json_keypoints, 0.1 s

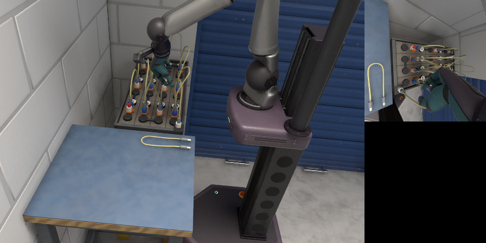R 391 -24 205, -53 6 -85, 56 -73 -40, 11, tips 15 28 124, 15 65 125, 6 43 74, -10 40 66, -22 39 59. Base. Camera 344 962 792, -2 -79 -61, -100 -5 9
{"arm": {"points": [454.5, -30.6, 306.3, 382.4, -12.3, 210.9, 399.6, -34.8, 198.6], "thumb": [15.0, 28.4, 124.2], "index": [15.1, 65.4, 125.2], "middle": [6.3, 43.1, 73.7], "ring": [-9.8, 40.1, 66.2], "little": [-21.5, 38.6, 59.3]}, "base": [0.0, 0.0, 0.000]}

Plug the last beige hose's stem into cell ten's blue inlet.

{"arm": {"points": [442.4, 31.8, 244.5, 361.3, 46.8, 155.9, 372.3, 19.0, 146.7], "thumb": [15.0, 28.5, 124.2], "index": [15.3, 66.0, 125.2], "middle": [6.2, 43.0, 73.0], "ring": [-9.9, 40.6, 66.0], "little": [-21.2, 39.1, 58.9]}, "base": [0.2, -0.2, 0.000]}
